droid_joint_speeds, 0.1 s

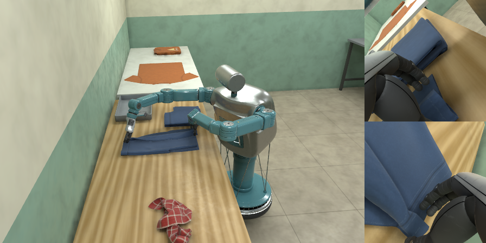R joints 110 43 -84 56 89 -62 -47, 748 -373 33, 19 -36 -91, 63 76 -17, 47, tips 15 16 124, 21 78 125, 4 78 125. L joints 112 0 -93 97 118 -47 -37, 352 -172 27, -9 -13 -99, 53 83 -16, 66, tips 15 -5 124, 21 -86 125, 4 -86 125. Torso joints 110. Base. Camera 1515 1158 1018, -55 -69 -46, -77 63 -2

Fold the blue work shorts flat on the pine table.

[0.00, 0.01, 0.00, 0.01, 0.00, 0.00, 0.00, 0.51, 0.000, 0.000, 0.000, 0.000, 0.000, 0.000, 0.000, 0.000, 0.000, 0.21, -0.23, -0.08, -0.11, -0.06, -0.16, 0.22, 0.30, -0.002, -0.013, 0.000, 0.000, 0.000, 0.000, 0.000, 0.000, 0.000, 0.000, 0.000, 0.000, 0.00]
